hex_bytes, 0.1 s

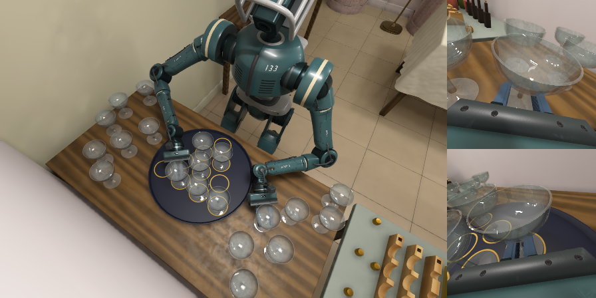R -161 897 385, 15 37 -92, -99 0 -16, 9. L 198 906 202, 11 36 -92, -99 0 -12, 37. Base. Camera 937, 3 86 51, 100 -3 0

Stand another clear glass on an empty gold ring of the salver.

800800800800800800A71800800800800800800EE8800800800
